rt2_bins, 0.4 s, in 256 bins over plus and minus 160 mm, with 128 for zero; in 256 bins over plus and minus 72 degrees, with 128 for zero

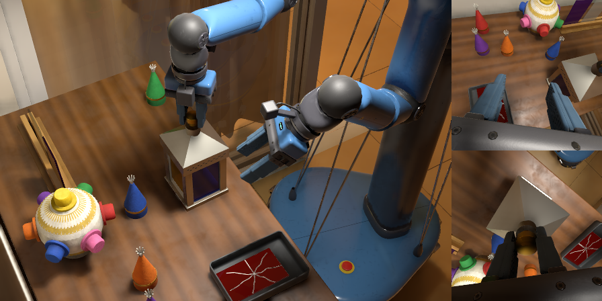R 548 144 228, 0 0 -100, -86 50 0, 29. L 487 331 272, 69 -14 -71, -20 -98 0, 58. Base. Camera 760 1115 1233, -19 -64 -75, -96 28 0

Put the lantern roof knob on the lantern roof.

0 127 128 128 128 128 43 255 128 128 128 128 128 128 98 128 128 128
